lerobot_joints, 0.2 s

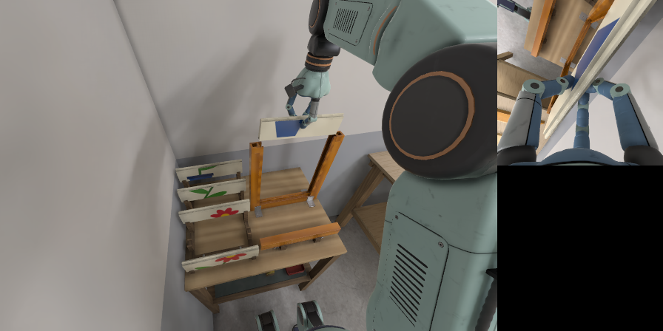R joints 8 14 68 4 88 -8, 493 -56 434, 0 5 -100, 100 0 0, 9, tips 0 -17 144, 5 9 141, -5 9 141. Torso joints 209. Base. Head -12 46. Camera 55 194 739, 68 -14 -72, -20 -98 0
{"j1.pos": 8.4, "j2.pos": 13.9, "j3.pos": 68.0, "j4.pos": 4.3, "j5.pos": 88.2, "j6.pos": -8.2, "grip.pos": 6, "thumb_x.pos": 0.0, "thumb_y.pos": -16.7, "thumb_z.pos": 144.5, "index_x.pos": 5.3, "index_y.pos": 8.8, "index_z.pos": 141.4, "middle_x.pos": -4.5, "middle_y.pos": 8.9, "middle_z.pos": 140.9, "t1.pos": 209.2, "forward.pos": 0.0, "left.pos": 0.0, "turn_left.pos": 0.0, "pan.pos": -11.5, "tilt.pos": 45.9}

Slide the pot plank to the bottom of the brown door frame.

{"j1.pos": 8.5, "j2.pos": 13.7, "j3.pos": 69.6, "j4.pos": 4.3, "j5.pos": 86.8, "j6.pos": -8.4, "grip.pos": 23, "thumb_x.pos": 0.0, "thumb_y.pos": 17.8, "thumb_z.pos": 120.8, "index_x.pos": -24.3, "index_y.pos": -13.8, "index_z.pos": 108.2, "middle_x.pos": 24.7, "middle_y.pos": -13.9, "middle_z.pos": 109.0, "t1.pos": 209.2, "forward.pos": -0.2, "left.pos": -0.1, "turn_left.pos": 0.0, "pan.pos": -11.7, "tilt.pos": 45.9}
